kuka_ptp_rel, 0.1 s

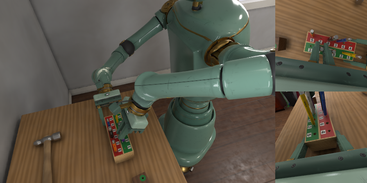R joints 70 1 -65 69 -96 53 -66, 534 202 33, -4 92 -39, 100 4 1, 70. L joints -17 127 21 125 -113 53 -127, 521 320 103, 49 2 -87, 4 -100 1, 10. Torso joints 234. Camera 540 654 620, -17 -69 -70, -96 28 -4

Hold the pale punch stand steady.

R: PTP_REL {A1 0.00, A2 -0.04, A3 0.02, A4 -0.11, A5 0.04, A6 0.03, A7 -0.09}
R: GRIP(59.7)
L: PTP_REL {A1 1.10, A2 0.16, A3 0.15, A4 -0.36, A5 1.66, A6 0.63, A7 -1.55}
L: GRIP(0.0)
